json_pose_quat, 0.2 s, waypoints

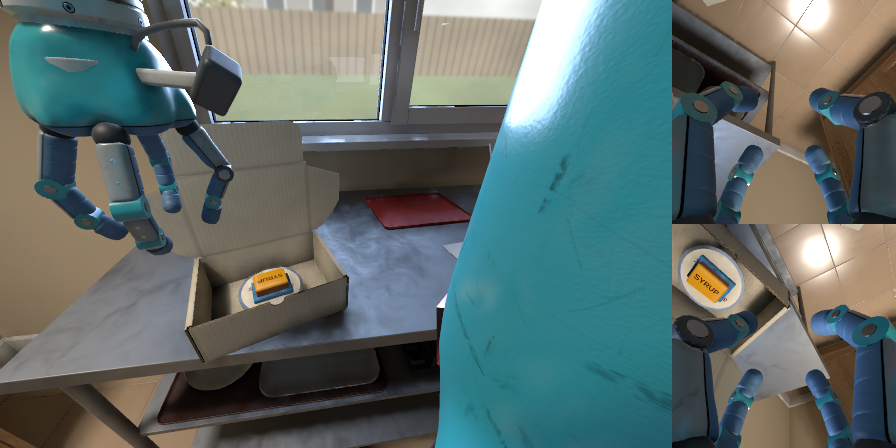R 348 -136 250, 7 0 -100, 51 86 4, 54, tips 0 -34 123, 34 0 123, 0 34 123, -33 0 123. L 349 137 248, 7 0 -100, -52 85 -4, 52, tips 0 33 123, 33 0 123, 0 -33 123, -33 0 123. Base. Head -56 30. Camera 127 -76 345, 48 -72 -50, -83 -56 0
{"right": {"position": [0.348, -0.136, 0.250], "rotation": [0.034, 0.266, 0.963, 0.011], "gripper": 0.054, "thumb": [0.000, -0.034, 0.123], "index": [0.034, 0.000, 0.123], "middle": [0.000, 0.034, 0.123], "ring": [-0.033, 0.000, 0.123]}, "left": {"position": [0.349, 0.137, 0.248], "rotation": [0.036, -0.269, 0.962, -0.009], "gripper": 0.052, "thumb": [0.000, 0.033, 0.123], "index": [0.033, 0.000, 0.123], "middle": [0.000, -0.033, 0.123], "ring": [-0.033, 0.000, 0.123]}, "base": [0.000, 0.000, 0.000], "head": [-0.978, 0.525]}

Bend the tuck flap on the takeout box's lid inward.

{"right": {"position": [0.347, -0.134, 0.251], "rotation": [0.034, 0.268, 0.963, 0.011], "gripper": 0.055, "thumb": [0.000, -0.033, 0.123], "index": [0.035, 0.000, 0.123]}, "left": {"position": [0.349, 0.138, 0.248], "rotation": [0.038, -0.267, 0.963, -0.009], "gripper": 0.053, "index": [0.034, 0.000, 0.124], "middle": [0.000, -0.034, 0.123], "ring": [-0.034, 0.000, 0.123]}, "base": [0.005, 0.005, -0.113]}
